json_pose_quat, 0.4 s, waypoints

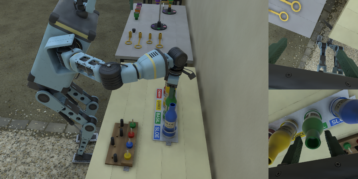R 593 -419 192, -1 0 -100, -34 -94 1, 50. L 422 327 379, 0 0 -100, 0 -100 0, 110. Base. Camera 347 -1322 945, 5 78 -63, 100 -6 1
{"right": {"position": [0.593, -0.419, 0.192], "rotation": [0.002, 0.985, -0.173, -0.007], "gripper": 0.050}, "left": {"position": [0.422, 0.327, 0.379], "rotation": [0.000, 1.000, 0.000, 0.001], "gripper": 0.110}, "base": [0.000, 0.000, 0.000]}

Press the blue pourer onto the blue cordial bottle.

{"right": {"position": [0.572, -0.437, 0.247], "rotation": [0.002, 0.983, -0.181, -0.006], "gripper": 0.046}}
